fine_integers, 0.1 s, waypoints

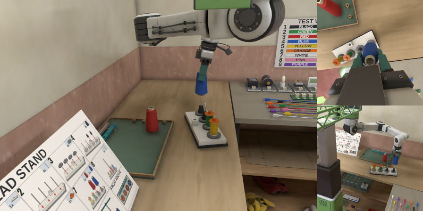R 477 -442 216, 19 1 -98, 2 -100 0, 45. Base. Camera 426 712 548, 20 -90 -38, -98 -20 -4
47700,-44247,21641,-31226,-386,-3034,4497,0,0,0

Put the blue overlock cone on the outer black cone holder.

47667,-44182,17680,-31233,-384,-3037,3509,30,-4,2
